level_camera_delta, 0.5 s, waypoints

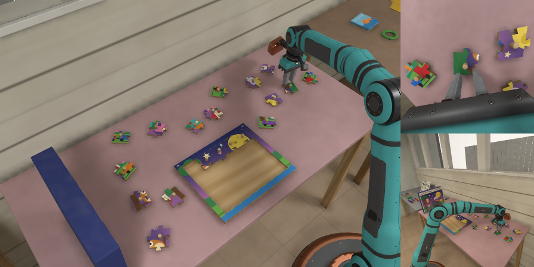R 391 1061 1233, 0 100 0, -84 0 -54, 26. Camera 1099, 0 76 66, 100 0 0

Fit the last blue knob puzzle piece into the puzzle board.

R510515484500500500500
